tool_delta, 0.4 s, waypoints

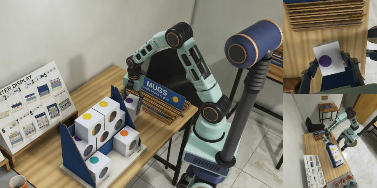R 56 1267 1435, 1 100 0, 90 -1 -44, 83. Base. Camera 1388, 6 64 77, 100 -9 0

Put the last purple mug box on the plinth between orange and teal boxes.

R438614404488507505498 B500500500
